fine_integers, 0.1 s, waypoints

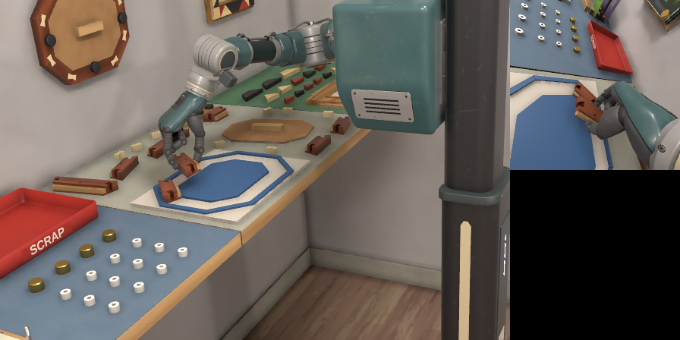R 469 91 65, -3 -3 -100, 56 83 -4, 18, tips 15 25 124, 15 71 125, 6 45 63, -10 42 56, -22 42 51. Base. Camera -379 1159 577, 50 -78 -38, -86 -50 -9
46908,9076,6486,-9220,-29852,597,1780,1530,2483,12420,1459,7055,12538,650,4469,6280,-985,4156,5644,-2192,4158,5133,0,0,0

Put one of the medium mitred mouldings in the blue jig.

41781,14952,6502,-2282,-31099,1180,234,1631,3898,12102,1642,5620,12224,651,4452,6283,-1070,4226,5571,-2181,4223,5062,-9,-10,1
